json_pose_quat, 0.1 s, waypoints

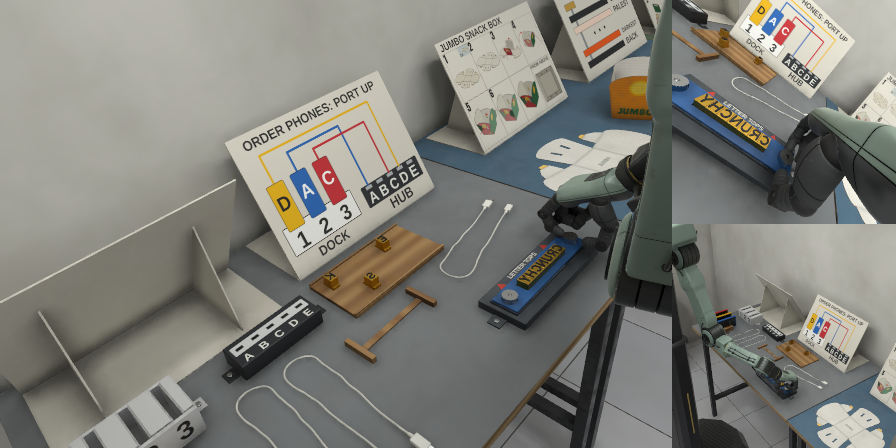R 200 -503 26, 3 -1 -100, 95 -29 3, 18, tips 22 31 128, 23 85 131, 8 52 89, -14 49 80. Base. Camera 115 356 660, 48 -68 -56, -86 -49 -14
{"arm": {"position": [0.200, -0.503, 0.026], "rotation": [0.013, 0.805, 0.594, 0.011], "gripper": 0.018, "thumb": [0.022, 0.031, 0.128], "index": [0.023, 0.085, 0.131], "middle": [0.008, 0.052, 0.089], "ring": [-0.014, 0.049, 0.080]}, "base": [0.000, 0.000, 0.000]}

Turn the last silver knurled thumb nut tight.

{"arm": {"position": [0.198, -0.503, 0.026], "rotation": [0.009, 0.806, 0.592, 0.009], "gripper": 0.017, "thumb": [0.023, 0.032, 0.128], "index": [0.023, 0.081, 0.130]}, "base": [0.000, 0.000, -0.001]}
